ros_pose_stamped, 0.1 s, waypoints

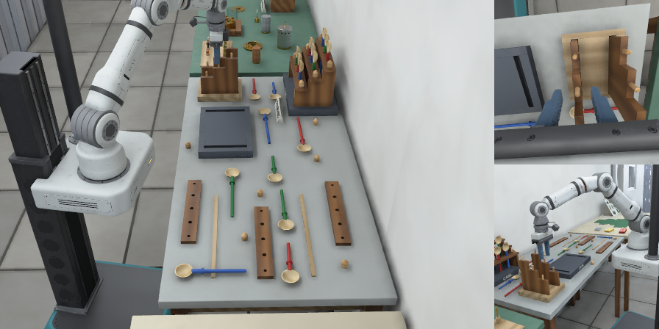R 304 615 1030, -1 0 -100, -18 98 0, 40. Base. Camera 722 -1274 1969, -12 79 -60, 99 16 0
pose: {position: {x: 0.3039, y: 0.6148, z: 1.0298}, orientation: {x: 0.089, y: -0.996, z: 0.002, w: 0.003}}
gripper: {position: 0.0404}
base: {forward: 0.0000, left: 0.0000, turn_left: 0.000}

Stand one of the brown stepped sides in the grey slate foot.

pose: {position: {x: 0.3039, y: 0.6148, z: 0.9948}, orientation: {x: 0.086, y: -0.996, z: 0.001, w: 0.002}}
base: {forward: 0.0002, left: 0.0000, turn_left: 0.000}
